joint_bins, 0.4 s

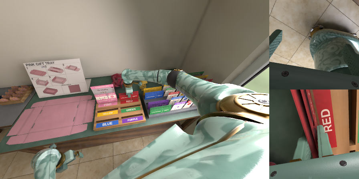R joints 63 34 -77 72 95 -93 -3, 522 -243 860, 0 1 -100, -93 37 1, 13. L joints 1 5 -1 95 41 -111 38, 346 264 736, 0 0 -100, 0 -100 0, 110. Torso joints 397. Base. Head -32 48. Camera 113 -42 1433, 57 -35 -74, -53 -85 0

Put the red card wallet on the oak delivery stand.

128 128 128 127 128 128 127 62 128 128 128 128 128 128 128 255 128 128 128 128 128 128
